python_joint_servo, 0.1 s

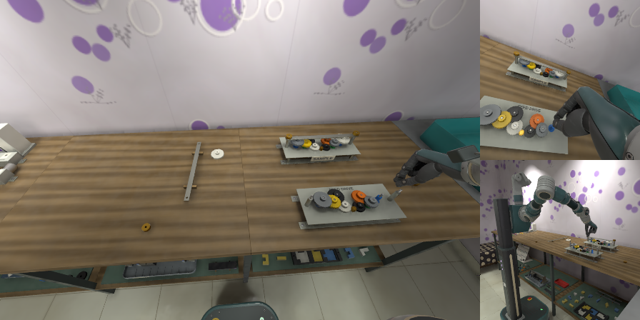R joints 35 123 -57 117 110 -24 16, 379 -462 192, 7 21 -97, 96 -27 1, 0, tips 15 39 125, 17 50 125, 6 43 74, -10 40 66, -21 39 59. Torso joints 670. Base. Camera 129 -11 590, 67 -5 -74, -7 -100 0
arm.servo_j([0.604, 2.147, -0.997, 2.049, 1.928, -0.416, 0.285])
arm.gripper.move(0.000)
arm.move_thumb(0.015, 0.039, 0.125)
arm.move_index(0.017, 0.050, 0.125)
arm.move_middle(0.006, 0.043, 0.074)
arm.move_ring(-0.010, 0.040, 0.066)
arm.move_little(-0.021, 0.039, 0.059)
torso.move(0.670)
base.move(0.000, 0.000, 0.000)

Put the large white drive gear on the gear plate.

arm.servo_j([0.600, 2.142, -0.992, 2.045, 1.926, -0.416, 0.287])
arm.move_thumb(0.015, 0.042, 0.124)
arm.move_index(0.017, 0.052, 0.125)
arm.move_middle(0.006, 0.043, 0.073)
